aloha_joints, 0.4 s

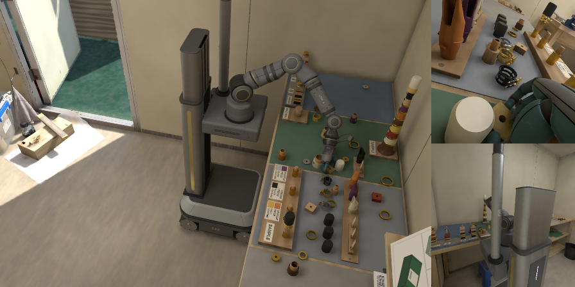R joints -20 54 -45 91 -9 39 118, 518 -227 -2, 29 -12 -95, -40 -92 0, 22, tips 14 14 90, 14 62 91, 6 36 62. Torso joints 459. Base. Camera 312 -1491 1318, -17 69 -70, 97 25 1
[-0.345, 0.935, -0.784, 1.596, -0.154, 0.677, 2.052, 0.28, 0.014, 0.014, 0.090, 0.014, 0.062, 0.091, 0.006, 0.036, 0.062, 0.459, 0.000, 0.000, 0.000]

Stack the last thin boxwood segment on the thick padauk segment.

[-0.361, 0.891, -0.800, 1.603, -0.164, 0.709, 2.035, 0.06, 0.014, 0.021, 0.089, 0.015, 0.055, 0.089, 0.006, 0.036, 0.057, 0.459, 0.000, 0.000, 0.000]
